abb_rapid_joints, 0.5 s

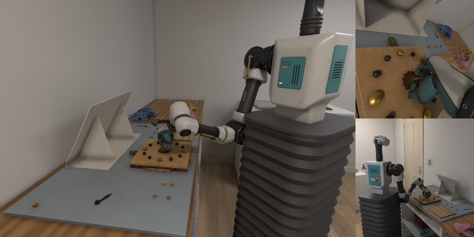R joints 12 0 100 -39 -106 76, 407 -337 48, 0 -1 -100, 2 -100 1, 12, tips 17 28 107, 18 64 108, 7 45 63, -10 43 56, -22 41 51. Torso joints 391. Base. Camera 775 398 434, -49 -82 -28, -86 51 0
MoveAbsJ [12.5,0.3,99.7,-38.9,-106.1,76.2], vmax, fine, tool0;
g_MoveTo 12.1;
Set_thumb [16.5,27.9,106.6];
Set_index [17.5,64.5,108.0];
Set_middle [6.6,45.4,62.5];
Set_ring [-9.9,43.2,55.6];
Set_little [-21.6,41.4,50.8];
Set_torso [390.7];
Set_base [0.0,0.0,0.0];

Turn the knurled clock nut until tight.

MoveAbsJ [12.7,0.5,99.5,-38.4,-106.2,76.1], vmax, fine, tool0;
g_MoveTo 21.6;
Set_thumb [16.1,20.4,106.9];
Set_index [16.5,71.5,108.0];
Set_middle [6.6,44.4,67.5];
Set_ring [-9.9,41.2,59.6];
Set_little [-21.6,41.3,53.8];
Set_base [0.1,0.1,0.0];
